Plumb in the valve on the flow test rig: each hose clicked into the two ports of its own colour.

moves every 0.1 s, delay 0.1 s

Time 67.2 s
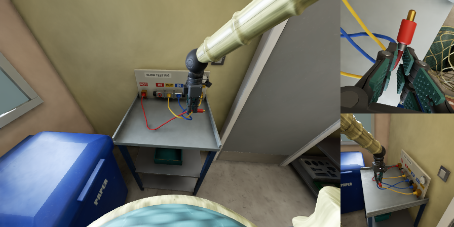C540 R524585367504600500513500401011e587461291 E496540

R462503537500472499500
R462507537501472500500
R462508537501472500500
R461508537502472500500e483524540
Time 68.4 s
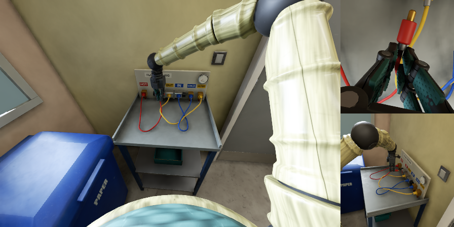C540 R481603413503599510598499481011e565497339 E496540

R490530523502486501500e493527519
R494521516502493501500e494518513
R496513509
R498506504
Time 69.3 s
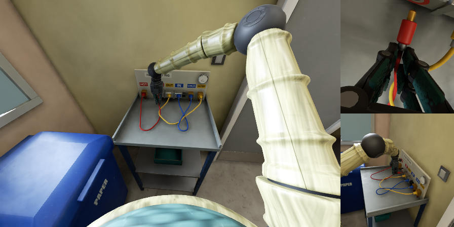C540 R478613421501599512600500494011e562506345 E496540

R498495505
R499496506
R500499507
R500501507501500500500
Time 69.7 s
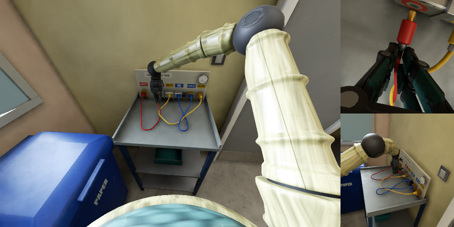C540 R477612424501599512600500494011e561507346 E496540

R500503507
R500502509
R500500512
R501499517
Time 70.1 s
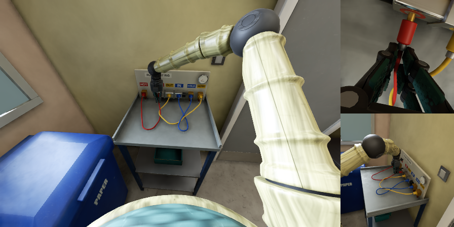C540 R477612426501599512600500494011e560508347 E496540

R501500521e498511506
R502499524e499511506
R503500525
R500502503500500500500
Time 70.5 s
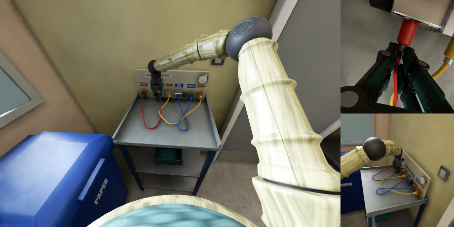C540 R477612430501600508600499494012e559513351 E496540

hold
hold
hold
hold
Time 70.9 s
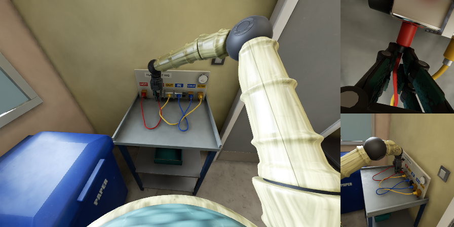C540 R477612429501600508600499494011e559511349 E496540

R500502501
R500502500
R500501500
R500501500503500500500
R500501500505500501500
hold
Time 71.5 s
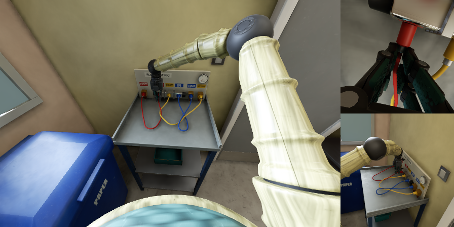C540 R477612428501600509600499494011e559511348 E496540

hold
R500500500
R500500499
hold
hold
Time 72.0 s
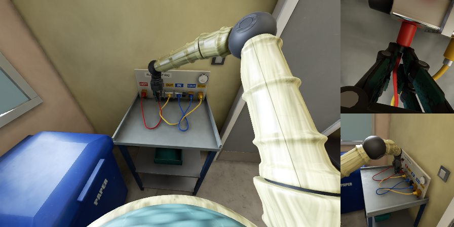C540 R477612428500599512600500494011e560509347 E496540

R500500499501500500527
hold
hold
hold
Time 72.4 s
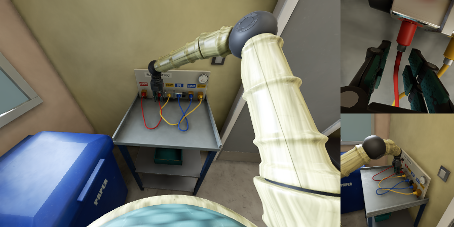C540 R477612428500599512600500494038e560509347 E496540

R499496499
R499489496
R499479490500500500540e505488493
R499469483500500500540e508482488
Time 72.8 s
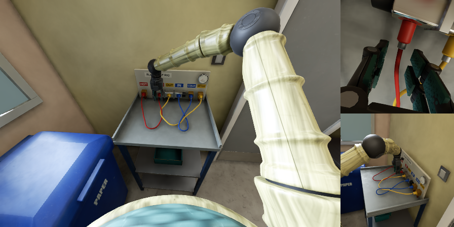C540 R477609427500599513600500494038e560508346 E496540

R499463476500500500540e509476483
R497461471500500500540e509472480
R497464468500500500530e509473479
R497470468e508477481
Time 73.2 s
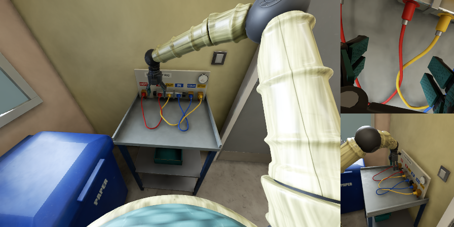C540 R476592414500599514600501494112e565494337 E496540

R498478474
R499485482
R499493490
R499497496
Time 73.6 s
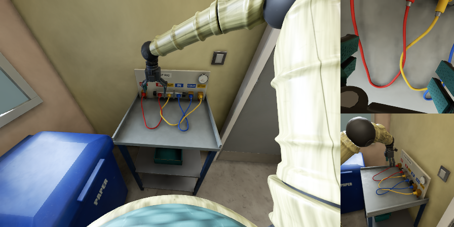C540 R476585406500599513600500494112e567489332 E496540

hold
hold
hold
hold
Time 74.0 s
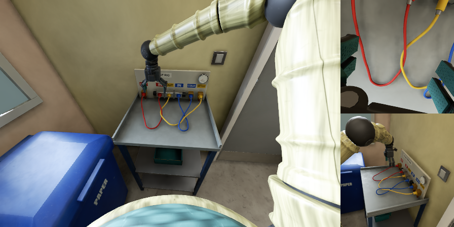C540 R476585406500599513600500494112e567488331 E496540

hold
hold
hold
hold
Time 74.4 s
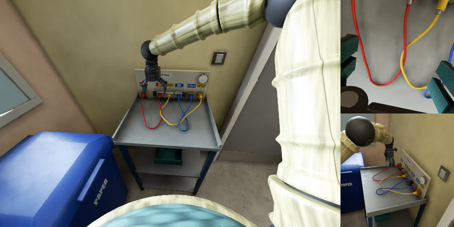C540 R476585406500599513600500494112e567488332 E496540

hold
hold
hold
hold
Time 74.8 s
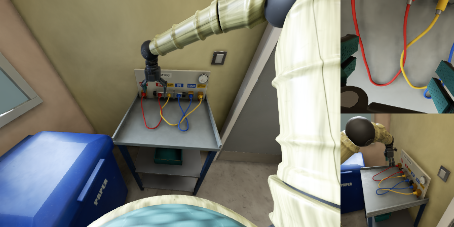C540 R476585406500599513600500494112e567488332 E496540

done
